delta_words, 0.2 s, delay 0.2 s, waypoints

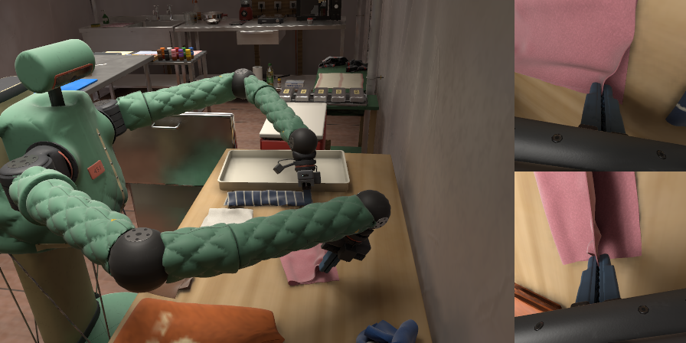R 141 699 824, -44 89 14, 90 43 7, 2. L 127 699 1095, 4 89 -45, 11 44 89, 2. Base. Camera 746, -2 46 89, 100 4 0

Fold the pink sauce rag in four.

R right 5 down 4 away 1 tipnear 2 ccw 1 tipleft 1 open 3 L right 7 down 4 away 2 ccw 2 tipleft 1 close 1 B500500500
